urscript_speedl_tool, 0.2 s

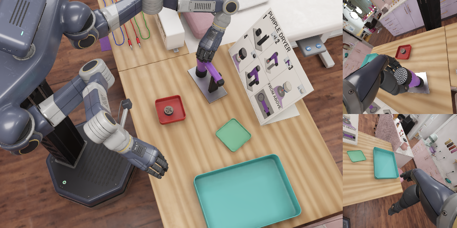R -64 1060 317, 0 100 0, 94 0 -34, 96, tips 15 -12 123, 21 106 124, 4 106 125, -13 107 122, -28 104 102. L 158 1268 854, 0 100 0, 59 0 81, 51, tips 18 -13 125, 21 -80 126, 3 -77 125, -12 -73 121, -28 -75 109. Base. Camera 1450, 1 91 41, 100 -1 0

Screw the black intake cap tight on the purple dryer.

speedl(in_tool([0.000, 0.000, 0.000, 0.00, 0.00, 0.00]), a=5) # right
rq_move(0) # right
set_thumb([0.000, 0.000, 0.000]) # right
set_index([0.000, 0.000, 0.000]) # right
set_middle([0.000, 0.000, 0.000]) # right
set_ring([0.000, 0.000, 0.000]) # right
set_little([0.000, 0.000, 0.000]) # right
speedl(in_tool([0.002, -0.002, -0.002, 0.00, -0.01, 0.21]), a=5) # left
rq_move(159) # left
set_thumb([-0.007, 0.000, -0.005]) # left
set_index([0.000, 0.000, 0.000]) # left
set_middle([0.000, 0.000, 0.000]) # left
set_ring([0.000, 0.000, 0.000]) # left
set_little([0.000, 0.000, 0.000]) # left
set_base([0.000, 0.000, 0.00])
